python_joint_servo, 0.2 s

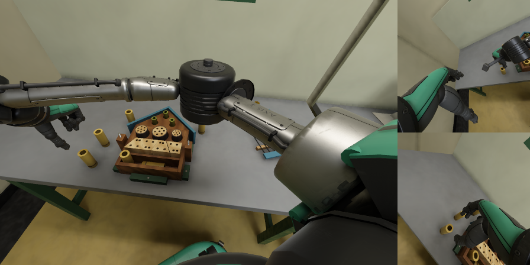R joints 89 -4 -86 74 45 -93 90, 529 132 159, 0 0 -100, 97 -24 0, 52, tips 15 13 125, 24 80 125, 7 80 125, -10 40 66, -21 39 60. L joints 108 85 -62 117 94 -91 24, 410 331 396, 0 0 -100, -99 16 0, 96, tips 15 12 123, 21 -106 124, 4 -106 125, -13 -107 122, -28 -104 102. Torso joints 273. Base. Head -28 43. Camera 114 -39 506, 58 -34 -74, -46 -88 4
right.servo_j([1.551, -0.067, -1.495, 1.295, 0.792, -1.624, 1.565])
right.gripper.move(0.052)
right.move_thumb(0.015, 0.013, 0.125)
right.move_index(0.024, 0.080, 0.125)
right.move_middle(0.007, 0.080, 0.125)
right.move_ring(-0.010, 0.040, 0.066)
right.move_little(-0.021, 0.039, 0.060)
left.servo_j([1.879, 1.479, -1.087, 2.042, 1.647, -1.587, 0.427])
left.gripper.move(0.096)
left.move_thumb(0.015, 0.012, 0.123)
left.move_index(0.021, -0.106, 0.124)
left.move_middle(0.004, -0.106, 0.125)
left.move_ring(-0.013, -0.107, 0.122)
left.move_little(-0.028, -0.104, 0.102)
torso.move(0.273)
base.move(0.000, 0.000, 0.000)
head.move(-0.486, 0.750)

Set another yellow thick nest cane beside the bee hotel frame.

right.servo_j([1.542, -0.071, -1.502, 1.283, 0.784, -1.612, 1.566])
right.gripper.move(0.048)
right.move_thumb(0.015, 0.016, 0.125)
right.move_index(0.024, 0.077, 0.125)
right.move_middle(0.007, 0.077, 0.125)
right.move_little(-0.021, 0.039, 0.059)
